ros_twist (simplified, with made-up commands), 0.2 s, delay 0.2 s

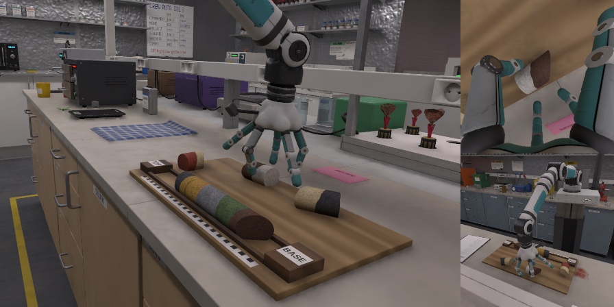R 739 -139 50, 1 11 -99, 100 -8 0, 83, tips 0 -49 146, 113 -36 129, 29 40 146, -29 40 146, -113 -37 129. Camera 138 -648 275, 66 70 -25, 73 -68 4

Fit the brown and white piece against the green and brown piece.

twist: {linear: {x: -0.001, y: 0.003, z: -0.012}, angular: {x: 0.00, y: 0.00, z: 0.00}}
gripper: {position: 0.070}
thumb: {thumb_x: 0.000, thumb_y: 0.015, thumb_z: 0.000}
index: {index_x: 0.000, index_y: 0.000, index_z: 0.000}
middle: {middle_x: -0.004, middle_y: -0.005, middle_z: 0.000}
ring: {ring_x: 0.007, ring_y: -0.006, ring_z: 0.000}
little: {little_x: 0.000, little_y: 0.000, little_z: 0.000}
